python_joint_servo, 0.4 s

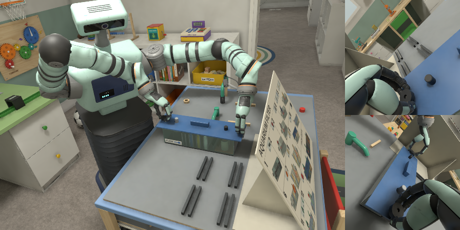R joints 147 30 -102 122 91 -70 130, 423 90 857, 0 0 -100, 93 36 0, 18, tips 11 23 104, 20 55 105, 5 52 105. L joints 94 73 -66 80 127 -68 -5, 666 257 858, 0 0 -100, -66 76 0, 19, tips 13 -23 104, 20 -54 105, 5 -54 106. Torso joints 97. Base. Camera 1160 -258 1364, -75 40 -52, 52 84 -11
right.servo_j([2.558, 0.528, -1.789, 2.122, 1.591, -1.229, 2.270])
right.gripper.move(0.018)
right.move_thumb(0.011, 0.023, 0.104)
right.move_index(0.020, 0.055, 0.105)
right.move_middle(0.005, 0.052, 0.105)
left.servo_j([1.646, 1.279, -1.154, 1.405, 2.216, -1.182, -0.092])
left.gripper.move(0.019)
left.move_thumb(0.013, -0.023, 0.104)
left.move_index(0.020, -0.054, 0.105)
left.move_middle(0.005, -0.054, 0.106)
torso.move(0.097)
base.move(0.000, 0.000, 0.000)

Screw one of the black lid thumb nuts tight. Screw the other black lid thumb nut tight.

right.servo_j([2.545, 0.539, -1.781, 2.122, 1.576, -1.214, 2.223])
right.gripper.move(0.021)
right.move_thumb(0.011, 0.022, 0.104)
right.move_index(0.020, 0.056, 0.105)
right.move_middle(0.005, 0.053, 0.105)
left.servo_j([1.666, 1.288, -1.185, 1.422, 2.188, -1.159, -0.043])
left.gripper.move(0.022)
left.move_thumb(0.013, -0.021, 0.104)
left.move_index(0.019, -0.055, 0.105)
left.move_middle(0.005, -0.056, 0.105)
